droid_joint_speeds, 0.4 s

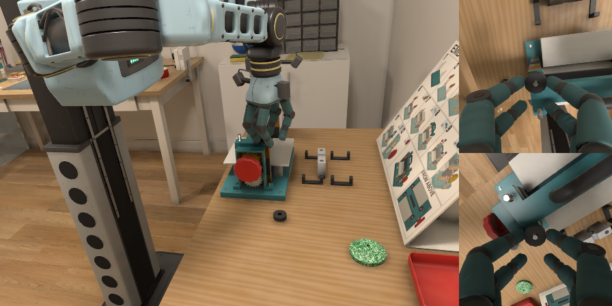R joints 102 35 -106 108 -83 78 -166, 435 -98 944, 0 0 -100, 54 84 0, 24, tips 18 -20 131, 19 20 131, -19 19 131, -19 -20 131. L joints 83 36 -85 114 -95 93 -20, 403 83 944, 0 0 -100, -13 -99 0, 24, tips 19 20 131, 19 -20 131, -19 -19 131, -19 20 131. Torso joints 692. Base. Camera 546 -757 1257, -26 85 -46, 96 24 -10

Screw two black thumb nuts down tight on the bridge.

[0.03, 0.08, -0.03, 0.10, 0.00, -0.01, 1.42, 0.95, 0.002, 0.033, -0.012, 0.000, -0.048, -0.020, 0.000, -0.044, -0.017, 0.000, 0.044, -0.017, 0.02, 0.07, -0.02, 0.00, 0.02, -0.02, -1.47, 0.95, 0.000, -0.024, -0.007, 0.000, 0.038, -0.012, 0.000, 0.035, -0.011, 0.000, -0.037, -0.012, 0.000, 0.000, 0.000, 0.000]
